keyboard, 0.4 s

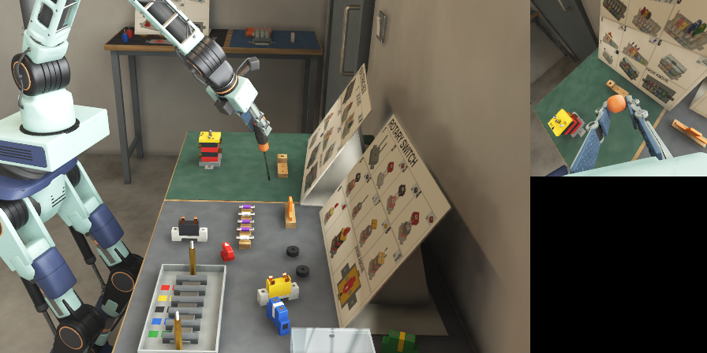R -6 506 1293, 41 75 52, 77 1 -63, 33. Base. Camera 681, 1 45 89, 100 -2 0

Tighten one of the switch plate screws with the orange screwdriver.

> d2 r1 w2 k13 j11 x4
